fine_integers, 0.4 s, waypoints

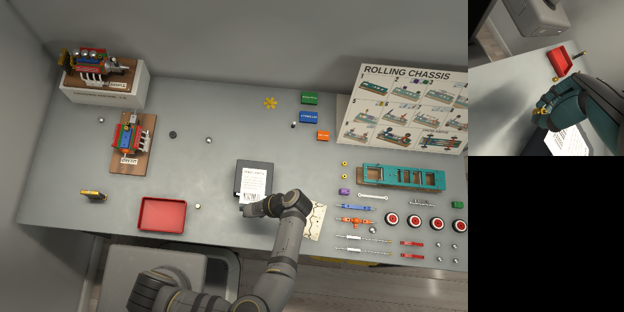R 319 -222 63, 17 3 -99, -17 98 0, 9, tips 13 25 104, 18 47 105, 3 46 105. Base. Camera 136 -186 1153, 31 3 -95, 11 -99 0
31890,-22185,6284,-2602,29597,247,931,1279,2457,10435,1798,4650,10546,322,4645,10528,0,0,0

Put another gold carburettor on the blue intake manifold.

33950,-17472,12815,-1515,29659,104,0,1363,3607,10136,1694,3897,10301,414,4243,10342,0,-10,-1
